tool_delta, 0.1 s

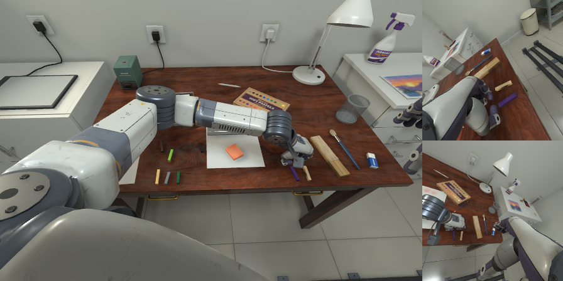R 337 244 196, 0 100 0, 47 0 88, 96, tips 15 -12 123, 21 106 124, 4 106 125, -13 107 122, -28 104 102. L 285 549 339, 3 100 1, -98 3 -20, 5, tips 18 -33 106, 18 -62 108, 6 -43 74, -10 -41 66, -22 -39 60. Base. Camera 1324, 0 78 63, 100 0 0

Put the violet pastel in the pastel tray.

R500500500 L506500504500500500499t499501501i500500500m500500500r500500500l500500499 B500500500
